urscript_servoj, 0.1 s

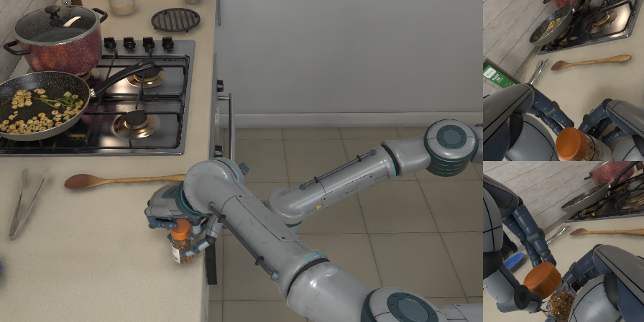R joints 83 -21 65 35 12 23 -17, 686 313 52, 26 89 -39, 96 -28 0, 33, tips 14 17 122, 21 65 122, 3 67 123, -14 68 119, -28 62 108. L joints 118 51 55 79 76 56 -164, 684 314 104, 1 0 -100, -100 -3 -1, 38, tips 15 -12 122, 24 -65 123, 7 -65 123, -9 -31 78, -18 -32 70. Torso joints 800. Camera 255 702 810, 42 -59 -69, -81 -59 1
servoj([1.4507, -0.3605, 1.1406, 0.6195, 0.2122, 0.3958, -0.2886]) # right
rq_move(164) # right
set_thumb([0.014, 0.017, 0.122]) # right
set_index([0.021, 0.065, 0.122]) # right
set_middle([0.003, 0.067, 0.123]) # right
set_ring([-0.014, 0.068, 0.119]) # right
set_little([-0.028, 0.062, 0.108]) # right
servoj([2.0621, 0.8976, 0.9641, 1.3773, 1.3288, 0.9762, -2.8647]) # left
rq_move(152) # left
set_thumb([0.015, -0.012, 0.122]) # left
set_index([0.024, -0.065, 0.123]) # left
set_middle([0.007, -0.065, 0.123]) # left
set_ring([-0.009, -0.031, 0.078]) # left
set_little([-0.018, -0.032, 0.070]) # left
set_torso([0.800])

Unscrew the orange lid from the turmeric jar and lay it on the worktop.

servoj([1.4498, -0.3607, 1.1404, 0.6164, 0.2132, 0.3948, -0.2888]) # right
rq_move(205) # right
set_thumb([0.015, 0.050, 0.111]) # right
set_index([0.020, 0.051, 0.119]) # right
set_middle([0.004, 0.053, 0.118]) # right
set_ring([-0.013, 0.064, 0.119]) # right
servoj([2.1080, 0.8335, 0.8933, 1.4006, 1.1714, 1.0807, -2.5194]) # left
rq_move(207) # left
set_thumb([0.017, -0.037, 0.117]) # left
set_index([0.022, -0.060, 0.121]) # left
set_middle([0.006, -0.060, 0.119]) # left
set_ring([-0.009, -0.030, 0.074]) # left
set_little([-0.017, -0.031, 0.066]) # left
